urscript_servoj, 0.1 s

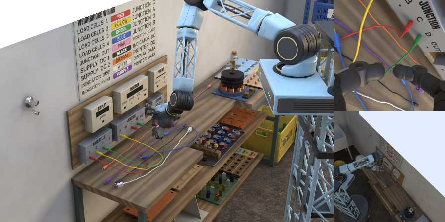R joints 45 74 30 123 31 -65 3, 616 -244 935, 46 -48 -75, 8 -82 57, 11, tips 0 -18 158, 30 115 165, 0 16 160, -30 122 159. Torso joints 798. Base. Camera 537 1766 2041, 1 -89 -45, -100 -1 1
servoj([0.7894, 1.2851, 0.5247, 2.1518, 0.5377, -1.1427, 0.0571])
rq_move(237)
set_thumb([0.000, -0.018, 0.158])
set_index([0.030, 0.115, 0.165])
set_middle([0.000, 0.016, 0.160])
set_ring([-0.030, 0.122, 0.159])
set_torso([0.798])
set_base([0.000, 0.000, 0.0000])

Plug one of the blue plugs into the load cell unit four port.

servoj([0.9334, 1.2333, 0.4867, 2.1788, 0.3357, -0.9172, 0.0115])
rq_move(236)
set_thumb([0.000, -0.019, 0.158])
set_index([0.030, 0.121, 0.160])
set_middle([0.000, 0.016, 0.161])
set_ring([-0.030, 0.125, 0.156])
set_torso([0.799])
set_base([0.000, 0.000, -0.0003])
